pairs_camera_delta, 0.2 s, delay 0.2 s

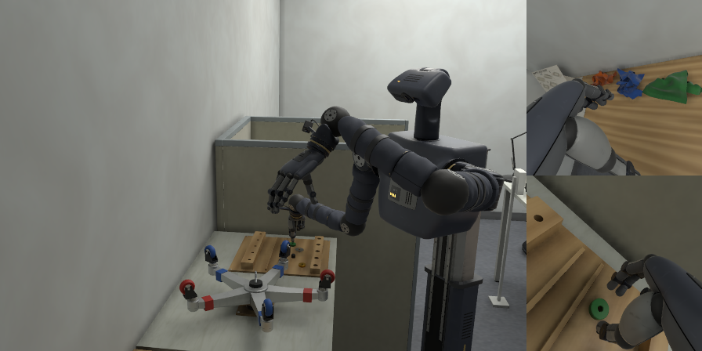R 132 275 2338, 0 97 26, 4 -26 96, 43, tips 15 17 124, 24 76 125, 6 76 125, -10 40 66, -21 39 60. L 73 67 1265, 0 97 26, 90 -11 42, 96, tips 15 12 123, 21 -106 124, 4 -106 125, -13 -107 122, -28 -104 102. Base. Camera 1672, 0 -97 -26

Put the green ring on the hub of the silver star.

R: position x=+0 y=+23 z=+7 thumb thumb_x=+0 thumb_y=+0 thumb_z=+0 index index_x=+0 index_y=+0 index_z=+0 middle middle_x=+0 middle_y=+1 middle_z=+0 ring ring_x=+0 ring_y=+0 ring_z=-1 little little_x=+0 little_y=+0 little_z=+0 | L: position x=+0 y=+0 z=+0 | base forward=+0 left=+0 turn_left=+0.0
